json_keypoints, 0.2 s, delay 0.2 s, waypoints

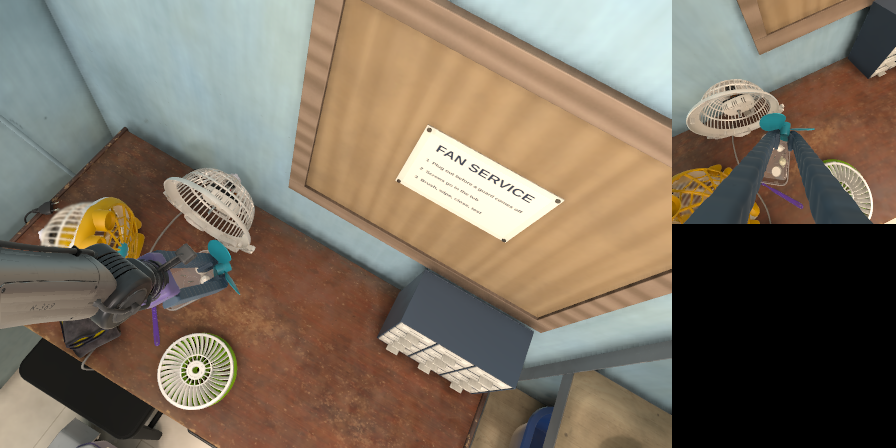R 793 -42 898, 40 -3 -92, -49 -85 -19, 19. Camera 586 -291 1886, 43 6 -90, 48 -86 16
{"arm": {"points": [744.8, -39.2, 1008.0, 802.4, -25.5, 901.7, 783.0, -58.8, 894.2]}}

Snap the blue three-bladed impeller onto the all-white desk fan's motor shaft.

{"arm": {"points": [740.9, -5.6, 1001.4, 798.7, 7.8, 896.6, 793.0, -11.0, 892.9]}}
